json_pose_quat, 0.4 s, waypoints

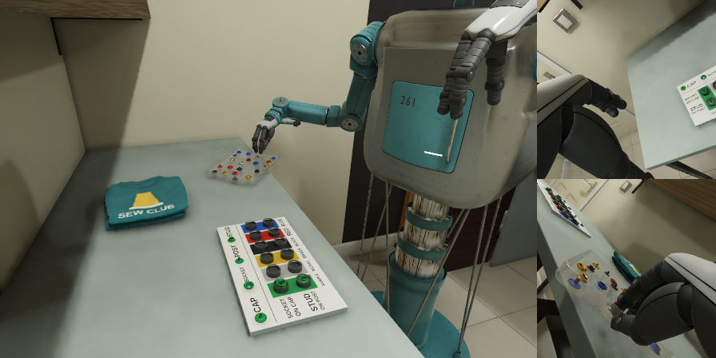R 265 -512 45, 44 22 -87, 76 41 50, 0, tips 16 44 123, 22 56 125, 4 57 125. L 398 222 350, 0 0 -100, -100 0 0, 96, tips 15 12 123, 21 -106 124, 4 -106 125. Base. Camera 866 431 429, -51 -76 -41, -83 56 0
{"right": {"position": [0.265, -0.512, 0.045], "rotation": [0.138, 0.498, 0.828, 0.217], "gripper": 0.000, "thumb": [0.016, 0.044, 0.123], "index": [0.022, 0.056, 0.125], "middle": [0.004, 0.057, 0.125]}, "left": {"position": [0.398, 0.222, 0.350], "rotation": [0.000, -0.707, 0.707, 0.000], "gripper": 0.096, "thumb": [0.015, 0.012, 0.123], "index": [0.021, -0.106, 0.124], "middle": [0.004, -0.106, 0.125]}, "base": [0.000, 0.000, 0.000]}

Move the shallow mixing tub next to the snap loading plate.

{"right": {"position": [0.348, -0.431, 0.046], "rotation": [0.096, 0.336, 0.904, 0.245], "thumb": [0.021, 0.071, 0.108], "index": [0.019, 0.033, 0.114], "middle": [0.005, 0.046, 0.119]}, "left": {"position": [0.398, 0.222, 0.349]}}
